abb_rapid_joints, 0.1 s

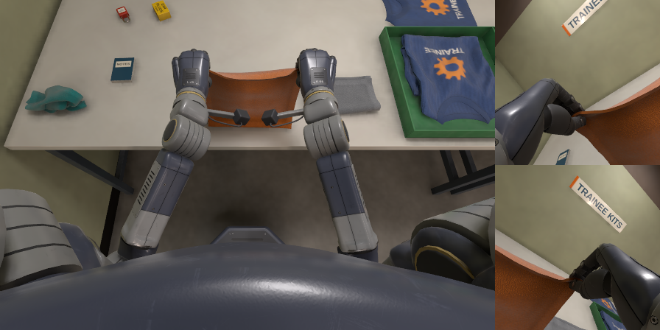R joints -16 -7 -1 115 147 33 -149, 520 -130 253, 69 0 -72, 72 0 69, 0, tips 15 40 125, 21 52 126, 4 51 125, -13 47 121, -28 49 109. L joints -50 -5 24 114 135 41 -135, 518 102 253, 69 2 -73, -73 -2 -69, 0, tips 15 -38 125, 20 -52 126, 2 -48 126, -13 -47 122, -28 -49 110. Torso joints 684. Base. Head 0 69. Camera 88 0 719, 36 0 -93, 0 -100 0
T_ROB_R: MoveAbsJ [-16.3,-6.5,-0.8,115.4,147.2,33.0,-148.7], vmax, fine, tool0;
T_ROB_R: g_MoveTo 0.0;
T_ROB_R: Set_thumb [15.2,40.5,124.8];
T_ROB_R: Set_index [20.7,51.7,126.0];
T_ROB_R: Set_middle [4.4,50.9,125.1];
T_ROB_R: Set_ring [-12.7,47.0,121.2];
T_ROB_R: Set_little [-28.1,49.2,108.7];
T_ROB_L: MoveAbsJ [-50.1,-4.7,23.5,113.7,134.7,40.6,-135.4], vmax, fine, tool0;
T_ROB_L: g_MoveTo 0.0;
T_ROB_L: Set_thumb [14.5,-37.6,125.3];
T_ROB_L: Set_index [20.1,-52.1,126.1];
T_ROB_L: Set_middle [2.0,-47.7,125.7];
T_ROB_L: Set_ring [-12.6,-46.9,121.9];
T_ROB_L: Set_little [-27.6,-48.8,109.6];
Set_torso [684.2];
Set_base [0.0,0.0,0.0];
Set_head [-0.1,68.7];

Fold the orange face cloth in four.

T_ROB_R: MoveAbsJ [-15.9,-3.6,0.1,111.2,149.1,32.2,-150.1], vmax, fine, tool0;
T_ROB_R: g_MoveTo 0.1;
T_ROB_R: Set_thumb [18.9,70.8,110.6];
T_ROB_R: Set_index [19.3,32.8,118.1];
T_ROB_R: Set_middle [4.4,44.2,121.6];
T_ROB_R: Set_ring [-12.6,47.2,121.6];
T_ROB_R: Set_little [-28.0,49.1,108.7];
T_ROB_L: MoveAbsJ [-48.9,-1.8,24.9,109.6,136.9,38.3,-137.9], vmax, fine, tool0;
T_ROB_L: Set_thumb [18.6,-70.0,110.4];
T_ROB_L: Set_index [19.4,-33.7,118.2];
T_ROB_L: Set_middle [4.5,-38.7,120.6];
T_ROB_L: Set_ring [-12.6,-47.7,121.9];
